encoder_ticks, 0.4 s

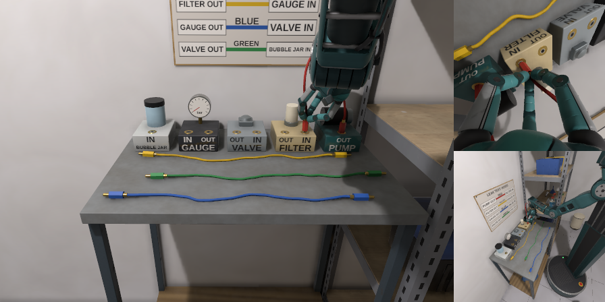R joints 60 40 65 -9 -110 -60, 387 -444 102, 50 -3 -86, 86 -4 50, 4, tips 0 -9 151, 10 6 153, -8 5 154. Torso joints 765. Base. Camera -38 253 384, 66 -61 -45, -68 -73 0
2732,2503,2792,1945,793,1368,4,0,-9,151,10,6,153,-8,5,154,765,0,0,2048

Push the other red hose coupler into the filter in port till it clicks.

2734,2506,2756,1946,819,1370,0,0,-9,150,1,0,149,1,0,149,765,0,0,2048
